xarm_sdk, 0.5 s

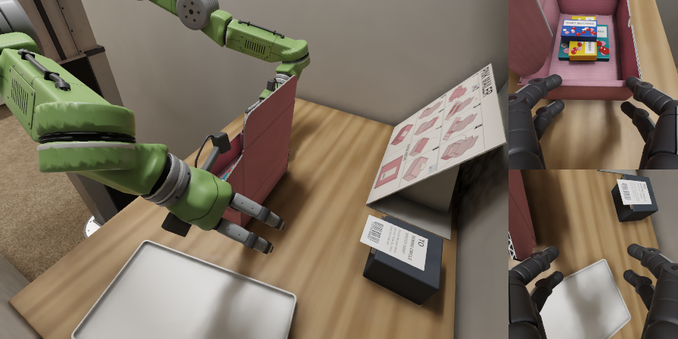R 728 -197 970, 44 46 -77, 90 -22 38, 81, tips 18 -48 146, 18 49 147, -18 48 146, -18 -49 147. L 564 139 876, 1 -73 -68, -100 -1 -1, 76, tips 18 46 147, 18 -46 147, -18 -46 147, -18 46 147. Base. Camera 854 -410 1318, -36 64 -68, 86 51 3
right.set_servo_cartesian([728.4, -197.4, 970.3, 153.6, -30.9, 90.6])
right.set_gripper_position(549)
right.move_thumb(18.0, -48.2, 146.5)
right.move_index(18.4, 49.1, 146.7)
right.move_middle(-18.4, 47.8, 146.4)
right.move_ring(-18.4, -48.6, 146.5)
left.set_servo_cartesian([563.8, 139.1, 875.9, -179.5, -47.0, -90.0])
left.set_gripper_position(511)
left.move_thumb(18.2, 46.3, 146.8)
left.move_index(18.4, -45.6, 146.6)
left.move_middle(-18.4, -46.1, 146.7)
left.move_ring(-18.4, 45.5, 146.8)
base.move(0.0, 0.0, 0.0)

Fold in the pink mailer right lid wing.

right.set_servo_cartesian([661.8, -166.0, 957.8, 158.7, -40.7, 91.0])
right.set_gripper_position(456)
right.move_thumb(18.4, -43.0, 146.5)
right.move_index(18.4, 39.8, 146.7)
right.move_middle(-18.4, 38.5, 146.4)
right.move_ring(-18.4, -39.3, 146.5)
left.set_servo_cartesian([561.1, 137.2, 865.7, -180.3, -46.0, -89.8])
left.set_gripper_position(513)
left.move_thumb(17.2, 42.2, 146.8)
left.move_index(18.4, -49.8, 147.5)
left.move_middle(-18.4, -46.2, 146.4)
left.move_ring(-18.4, 45.2, 146.9)
